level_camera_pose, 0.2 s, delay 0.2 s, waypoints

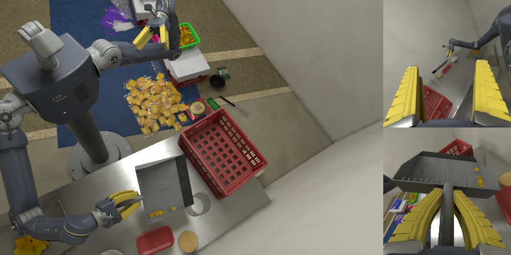R -47 1025 140, 76 39 52, 27 54 -80, 17. L -37 794 725, -22 7 -97, -87 43 23, 110. Camera 1296, 16 90 41, 98 -18 0
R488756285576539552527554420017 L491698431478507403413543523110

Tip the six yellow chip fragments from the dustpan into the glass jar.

R498754287579534551520564426000
